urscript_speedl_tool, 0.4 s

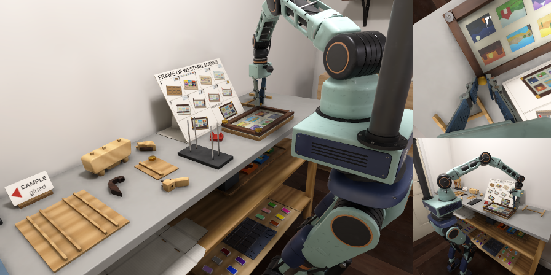R 236 414 1317, 0 100 0, -80 0 -60, 24. Base. Camera 477, -3 41 91, 100 6 0

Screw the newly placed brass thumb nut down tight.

speedl(in_tool([0.000, 0.000, 0.000, 0.00, 0.00, -0.83]), a=5)
rq_move(183)
set_base([0.000, 0.000, 0.000])
